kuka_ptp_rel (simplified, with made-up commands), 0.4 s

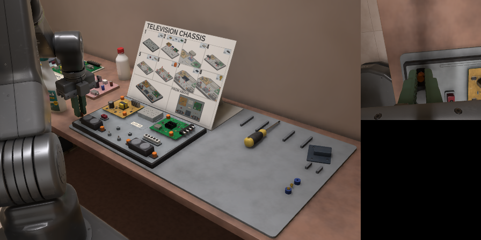R joints -54 47 84 5 44 -40, 417 400 757, 0 10 -99, 100 -1 0, 11. Torso joints 351. Base. Camera -167 -620 1355, 61 61 -50, 68 -73 -7

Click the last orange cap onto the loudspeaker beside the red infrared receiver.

PTP_REL {A1 0.07, A2 1.17, A3 0.11, A4 0.14, A5 -1.26, A6 -0.25}
GRIP(0.0)
